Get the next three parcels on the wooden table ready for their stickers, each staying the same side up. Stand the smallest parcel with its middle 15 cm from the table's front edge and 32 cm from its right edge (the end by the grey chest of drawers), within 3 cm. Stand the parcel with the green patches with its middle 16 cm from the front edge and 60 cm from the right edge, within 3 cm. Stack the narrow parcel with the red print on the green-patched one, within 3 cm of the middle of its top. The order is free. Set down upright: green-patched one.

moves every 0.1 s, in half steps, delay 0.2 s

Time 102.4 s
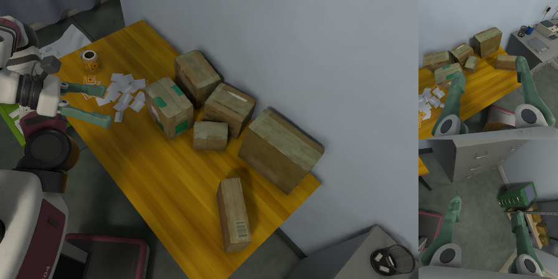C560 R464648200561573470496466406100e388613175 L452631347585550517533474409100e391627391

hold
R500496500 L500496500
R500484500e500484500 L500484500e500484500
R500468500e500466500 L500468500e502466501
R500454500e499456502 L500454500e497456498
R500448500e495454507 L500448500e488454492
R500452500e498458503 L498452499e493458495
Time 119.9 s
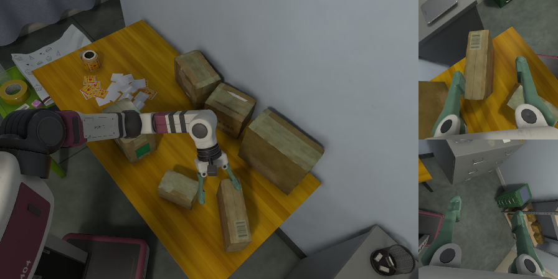C560 R464624200561573470496466406100e388589175 L526706320524572435405503468100e459683365

L531526480499516502500
L518520488502510501500
L508512496
L500504500501500498500
L499500502
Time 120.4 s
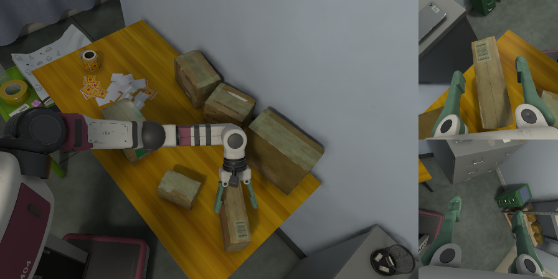C560 R464624200561573470496466406100e388589175 L535711314509571430401500486100e471677355

hold
L502502501
L503514499
L505526496
L504534498
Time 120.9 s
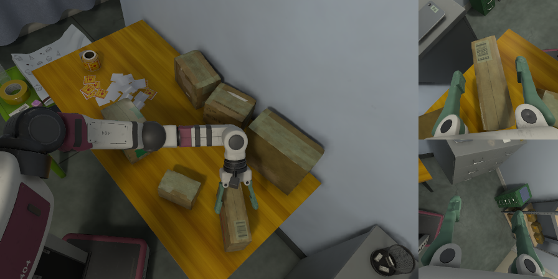C560 R464624200561573470496466406100e388589175 L535712314510571430401500486100e470677355

L501536498
L500534500
L500528500
L500522500
L500518500
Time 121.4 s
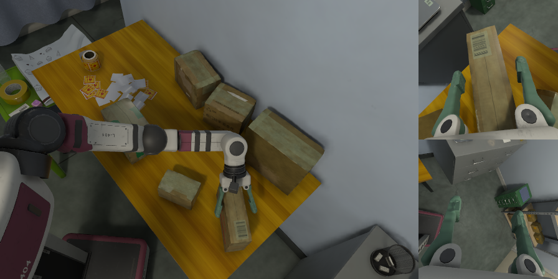C560 R464624200561573470496466406100e388589175 L536721314510571430401500486100e471678353

L500510500
hold
hold
L500500500500500500467
hold
hold
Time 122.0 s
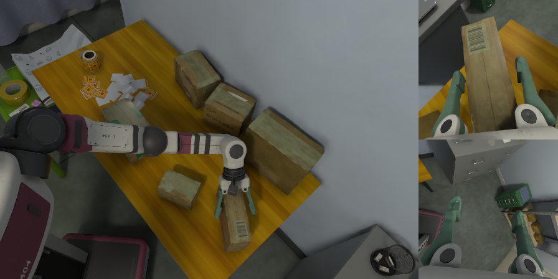C560 R464624200561573470496466406100e388589175 L536724314510571430401500486100e471678352

hold
hold
hold
hold
hold
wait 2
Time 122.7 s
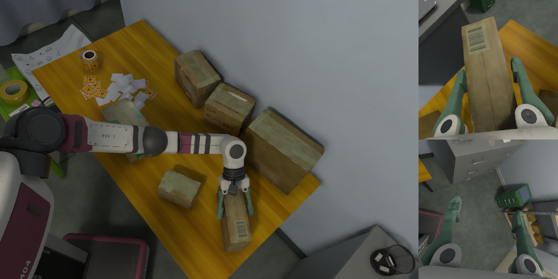C560 R464624200561573470496466406100e388589175 L536724314510571430401500486076e471678352

hold
hold
L500500500500500500496
hold
hold
hold
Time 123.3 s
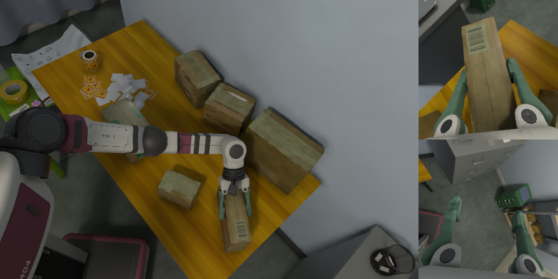C560 R464624200561573470496466406100e388589175 L536724314510571430401501486070e471678352

hold
hold
R500496500 L500496500
R500486500e500486500 L500486500e500486500
R500472500e500470500 L500470500e501468498
R497460501e500460500 L500458500500500500500e500458500
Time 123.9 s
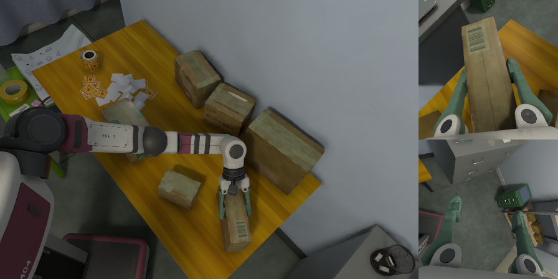C560 R465623200561573470496466406100e388588175 L536723314510571430401500486069e471677352

R496452499e497456505 L497446501e501458503
R498448499e495454507 L497444501e499458504
R500454500e499458502 L499452502e499460502
R499460502e500460500 L500460500e500460500
R500462500e501460498 L500460500e500460500
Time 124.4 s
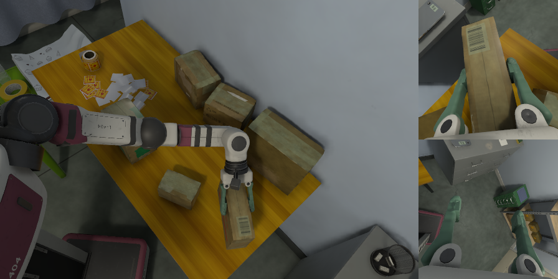C560 R464610200561573470496466406100e387576176 L536710314510571430401500486069e471666352

R498460499e500460500 L500456500e500460500
R498460499e500462500 L498458499e500460500
R497460501e500460500 L498458499e500460500
R497462501e501460498 L497460501e500460500
R498460499e501460498 L499458502e500458500
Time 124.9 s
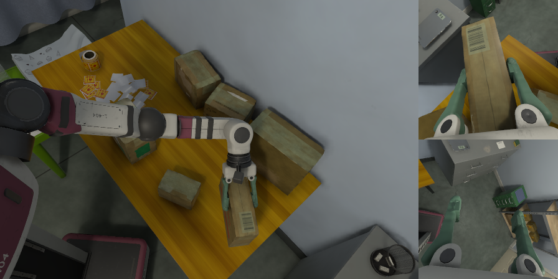C560 R465599200561573470496466406100e387565176 L536699314510571430401500486069e471654352

R500466500e502462497 L499464502e501458498
R500478500e505470493 L500476500e502464497
Le502482497
R498498499
hold
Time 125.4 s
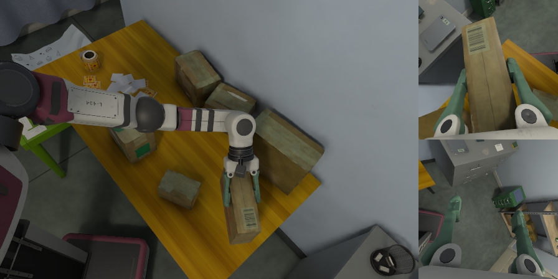C560 R465592200561573470496466406100e388557175 L536692314510571430401500486069e471645352

hold
L498496503
L489494512
L480492525500502500500
L467490541500504500500
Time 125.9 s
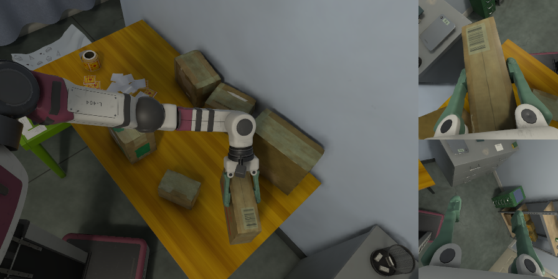C560 R465592200561573470496466406100e388557175 L535692315510571430401500486069e470646353

L456488554500504500500
L443486565499506502500
L436482573497506501500
L432480575498506499500
L429480573500506500500
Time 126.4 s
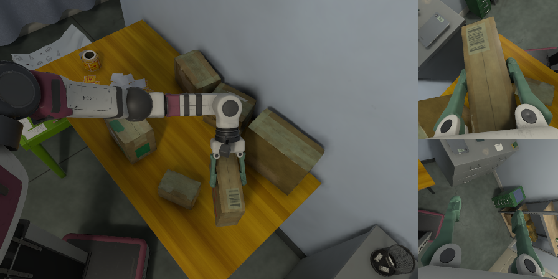C560 R465592200561573470496466406100e388557175 L522689330507571430401500490069e459650366

L427478571500506500500
L427478569500506500500
L425478567
L423476566499504502500
L424476565499504502500
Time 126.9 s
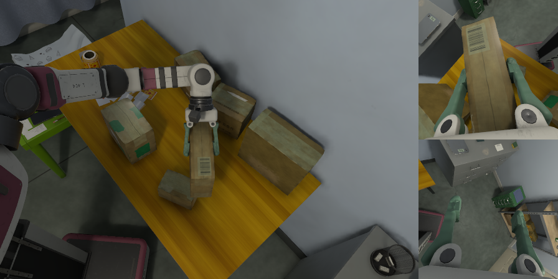C560 R465592200561573470496466406100e388557175 L502683350505571430400501494069e441648383

L423476564500504500500
L421478562500504500500
L421478562
L421480560501502503500
L417482557
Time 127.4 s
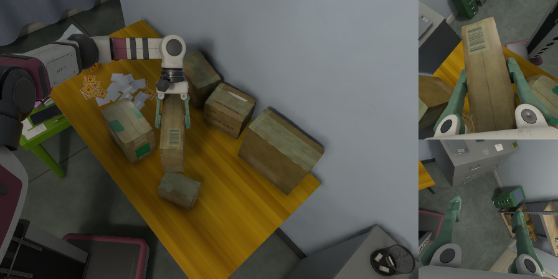C560 R465591200561573470496466406100e388557175 L481677368503570429400501497069e421635397

L415484554500502500500
L416488552
L421494545499500502500
L424498540499498504500
L431504533501494503500
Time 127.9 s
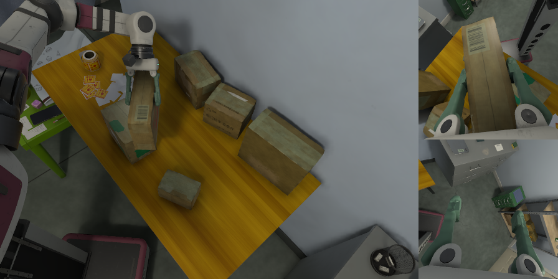C560 R464591200561573470496466406100e388557175 L458674383502570429400501498069e404614403

L439508526501492503500
L446516519501490503500
L458526512500488500500
L477532506501490498500
L490532500503494499500
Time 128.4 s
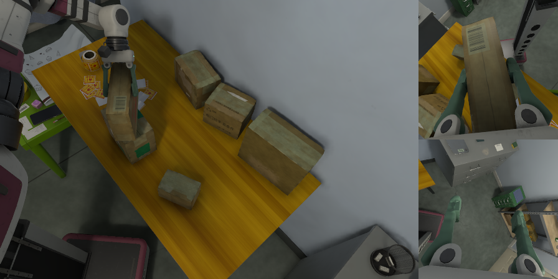C560 R464591200561573470496466406100e388557175 L442678390507570429401499489069e396606403

L497528501
L502522501
L503510499500500500500
L501502498
L498498499
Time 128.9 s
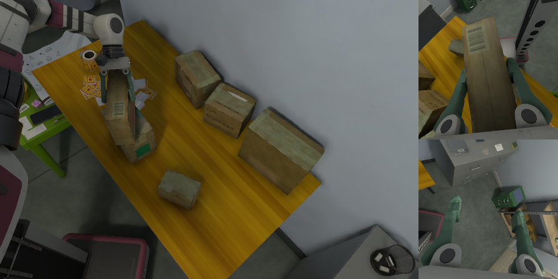C560 R465591201561573470496466406100e388557175 L441685391510571430401500486069e393614401

hold
hold
hold
L500500500500500500530
hold
hold
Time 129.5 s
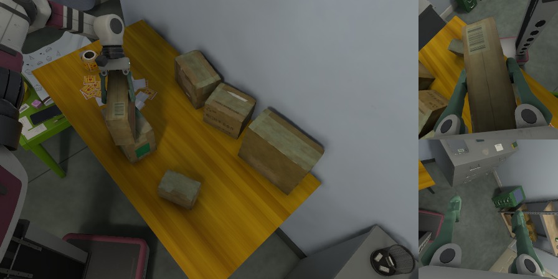C560 R464591200561573470496466406100e388557175 L441685391510571430401500486069e393615401

hold
hold
hold
hold
hold
